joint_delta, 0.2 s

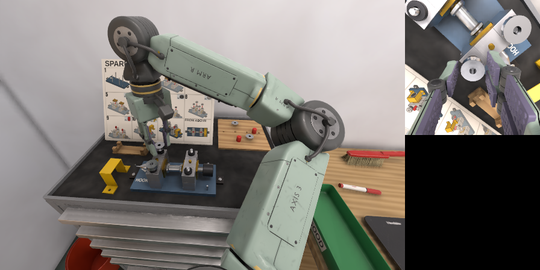R joints 38 111 -57 110 -57 111 -140, 561 148 1070, 0 0 -100, -71 71 0, 35. Torso joints 605. Base. Camera 243 6 1348, 79 5 -61, 7 -100 0

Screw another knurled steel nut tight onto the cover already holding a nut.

R474470517498481536258483 B500500500
